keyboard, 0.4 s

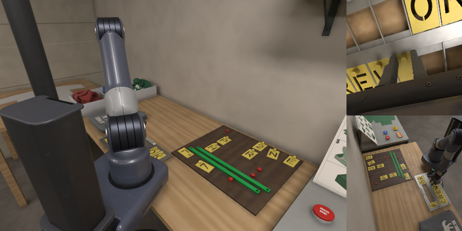R -207 596 799, 13 99 8, 64 -2 -77, 26. Base. Camera 625, -1 45 89, 100 1 0

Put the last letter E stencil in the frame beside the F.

> d8 r26 w6 z6
